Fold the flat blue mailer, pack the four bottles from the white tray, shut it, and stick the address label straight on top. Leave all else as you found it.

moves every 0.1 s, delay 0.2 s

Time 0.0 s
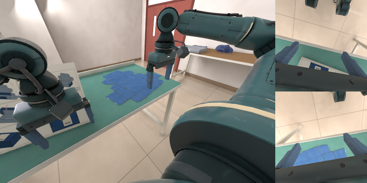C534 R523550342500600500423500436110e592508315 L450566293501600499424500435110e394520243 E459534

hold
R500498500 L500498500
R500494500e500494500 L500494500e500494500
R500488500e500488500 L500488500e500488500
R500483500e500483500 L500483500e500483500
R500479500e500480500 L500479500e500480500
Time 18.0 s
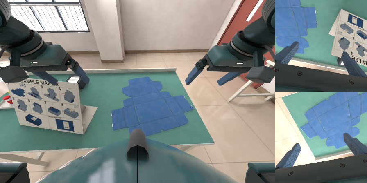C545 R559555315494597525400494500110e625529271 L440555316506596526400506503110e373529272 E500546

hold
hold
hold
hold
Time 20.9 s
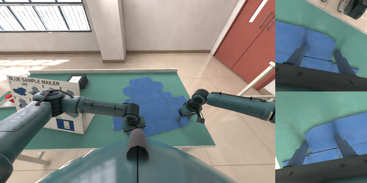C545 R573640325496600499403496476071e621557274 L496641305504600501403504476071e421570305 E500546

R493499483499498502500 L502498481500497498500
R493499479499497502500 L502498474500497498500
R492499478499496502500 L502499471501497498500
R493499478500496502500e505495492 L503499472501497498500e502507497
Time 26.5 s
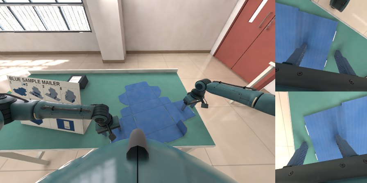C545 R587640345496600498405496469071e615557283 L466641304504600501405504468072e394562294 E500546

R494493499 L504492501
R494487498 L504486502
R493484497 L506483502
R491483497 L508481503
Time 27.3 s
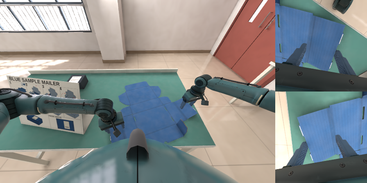C545 R583631344496600498405495468072e617554281 L469632305504600501405504468072e395558296 E500546

R490492496 L510491503501500498500
R499498499 L501496500
R507504502499499502500 L492503497501500497500
R514515505499500505500 L484514495502500495500
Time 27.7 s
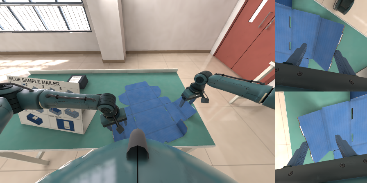C545 R579626343495600498405495468071e618552281 L473627306505600501406505468071e398556298 E500546

R517525506498500506500 L481524494502500494500
R514529505498500506500 L485528495502500494500
R506527503498500505500 L493527497502500496500
R497516498e496505504 L504516501501500498500
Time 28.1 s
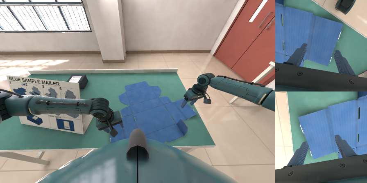C545 R586633345489599496406488468070e617556281 L466634304512599504406512468070e388559289 E500546

R488504496 L512504505
R488495495 L512494504
R491489497 L508488503e504494507
R488484496500500502500 L511483504501500497500e503491506
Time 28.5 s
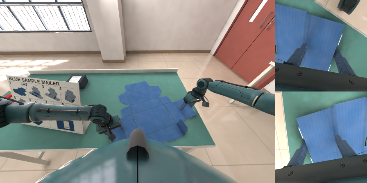C545 R584638344486599495406485468072e616557282 L468639305514599504406514468072e390561290 E500546

R486483495499499503500 L513482504
R484484494 L516482505501501497500
R482487494 L518484506
R481489494 L519487506
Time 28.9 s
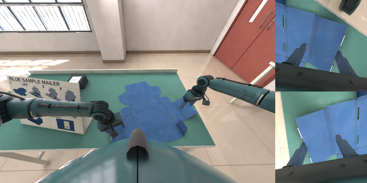C545 R582632344486599495406485469072e617555281 L470633306514599505407515467073e391559292 E500546

R481490493499500502500 L518490506
R480492493 L519492507
R480494493 L520494507
R480497493 L520497507
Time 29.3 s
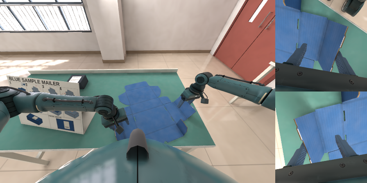C545 R574627341484599495407483469071e617553281 L478627308516599505407517468071e397558298 E500546

R481499493 L519499506
R484500494 L516499505
hold
R512498504500500500500 L487498496500500500500
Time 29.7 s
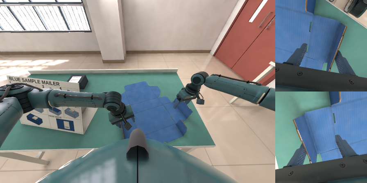C545 R566625338484599495407484468071e616553282 L486626311516599505407517468071e404559302 E500546

R530495511501500499500 L469494490500500501500e473489486
R537492513501500498500e506491495 L462492487500500503500
R534492513501500496500 L465492489499500504500
R521494517501500496500 L473494500498500504500
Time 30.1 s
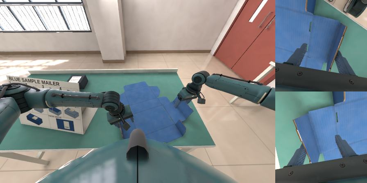C545 R573623341485599495406485468070e618551281 L479624308515599505406516468070e396555297 E500546

R505496522501500497500 L482496514
R490498531501500498500 L488498530499500502500
R481500538501500498500 L490500542499500502500
R477501542501500498500 L492500547499500502500
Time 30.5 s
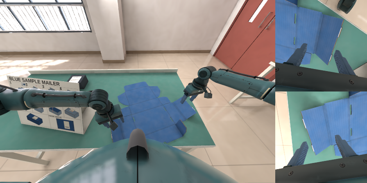C545 R580621348490599496406489468070e616551283 L469621309511599503406511468070e391553294 E500546

R476503539501500498500 L494502546500500502500
R473512526 L504511537500500502500
R470523511501500499500 L515522527e526508517
R472532497e484512507 L524531515500500501500
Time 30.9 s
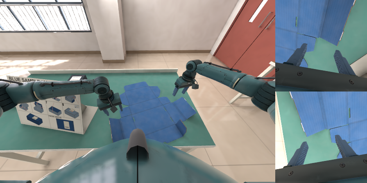C545 R570622366492600497406492468070e598554299 L466622330507600502406508468070e397552299 E500546

R476534488501500499500 L527534506
R484532489 L520533501
R492527494 L509528499
R498516498 L502517499
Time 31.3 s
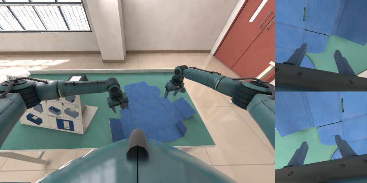C545 R559635364494600498406494467070e592560301 L475635336506600501405506468070e409559304 E500546

hold
hold
R492504497 L504502501500500500500
R486503495499500501500 L507502502
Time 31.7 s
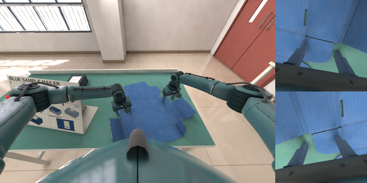C545 R558640364495600499406495468070e591561301 L477641336506600502405506468070e410561304 E500546

R484502494 L509501502
R489501496 L508500502
R494498497 L505497502
R496494498 L504493501
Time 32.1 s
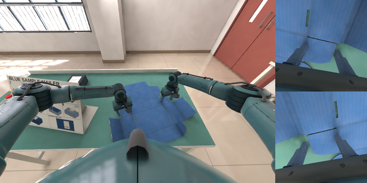C545 R554640363496600499405496468071e591561302 L479641336504600501405505468071e413561305 E500546

R495488498 L505488501
R493485498 L506484502
R491484497 L508483502
R491485497 L508484502
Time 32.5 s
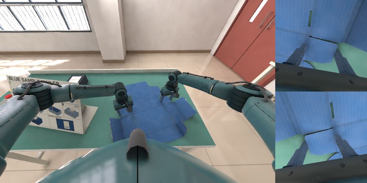C545 R554637362496600498405495468072e592560301 L479638337505600501405505468072e412560305 E500546

R499494500499500503500 L500493499501500497500
R508505504499500504500 L491504496502500496500e484499493
R511516504499500504500 L489516496502500496500
R506520501499500503500e496507500 L494520499501500497500
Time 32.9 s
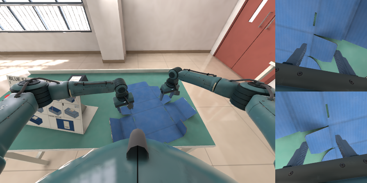C545 R553633362494600498405493468070e593559301 L479634337506600502406507468070e410558305 E500546

R497514499 L503514501
R491502498500500501500 L508502503500500499500
R490489496499500503500 L510489503501500497500
R490478496498500506500 L511479503502500494500
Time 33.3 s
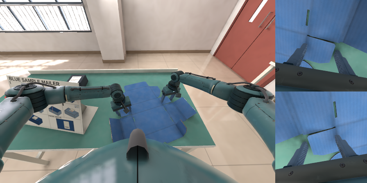C545 R554639363490599497406490468070e591561301 L478640336510599503406510468070e410561304 E500546

R483474494496499511500 L517472505504500489500
R478473492494499515500 L522472507506501485500
R472477490494499517500 L528476509506501483500
R472483490494500516500 L528482509505500483500
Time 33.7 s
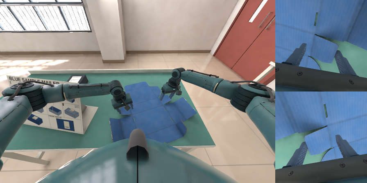C545 R551630362480598494407479469071e594559300 L483631338520598507408521468072e406559303 E500546

R472489490494500516500 L528488510506500483500e500506498
R472497490494500516500 L528497510506500484500
R476507492495500515500 L524507508505500485500
R481515494495500514500 L518515506505500487500
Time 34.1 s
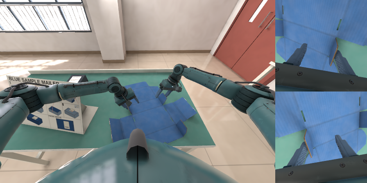C545 R538624357458589486415455471070e594562299 L495624342543589515416545471070e406562302 E500546

R488519495496500512500 L511519504504500489500
R494521497497500509500 L506521503503500491500
R498518499498500505500 L502518501502500494500
R500514500 L500514500
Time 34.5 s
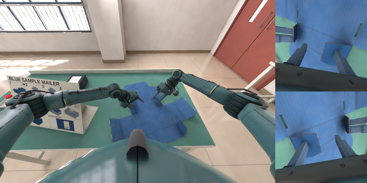C545 R531630355441578480426438475069e590570298 L502631344558579520425561475070e406570298 E500546

R500510500 L500509500
R502507501e500498501 L498507499
R514493505500500498500 L487493496499500502500
R528479510501500496500 L473479491498500503500
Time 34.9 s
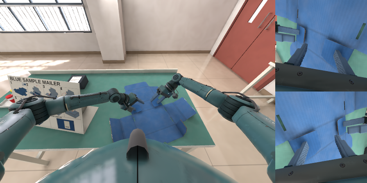C545 R531633356439576480428436475068e588571299 L502633345561576521428565476068e406572298 E500546

R541475515503500493500 L462475487498500506500e469476490
R545480514504500490500 L457481484496500510500e472474490
R542486506506500487500 L463488488493501513500
R532487496509501485500 L474492493491501514500
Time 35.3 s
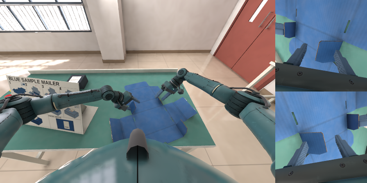C545 R544625359445581482423442474070e594563299 L490626340556581519423559474070e394563293 E500546

R520486484510501485500 L487494497489501514500
R511485475511501486500 L496495501488501514500
R506486470511501486500 L502495504488502513500
R505487466511501487500 L504496506487502512500
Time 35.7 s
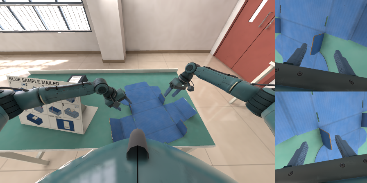C545 R556619355464593493412464469070e608556290 L480623338539592507413539468070e397557298 E500546

R506491460510501489500e526484474 L505498509486502511500
R508497454509501491500e525488470 L505501511486502509500
R508501452507501494500 L504504515485503507500
R508505450506501496500 L503506517484503505500
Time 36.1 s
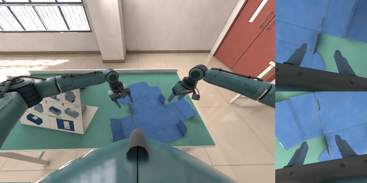C545 R558614339482598510407487467070e620550278 L482621341522597487407516466070e412555306 E500546

R509507450505501496500 L502508518485502503500
R509506452505500496500 L501508516487501502500
R506505462504500497500 L501505509493501501500
R504503474 L500501503498500501500
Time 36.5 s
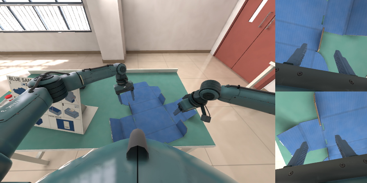C545 R562616318490598520405497468070e628548263 L483624348515592464405502467070e432557311 E500546

R502501487501500500500 L498500502
R500501496500500500500
hold
hold
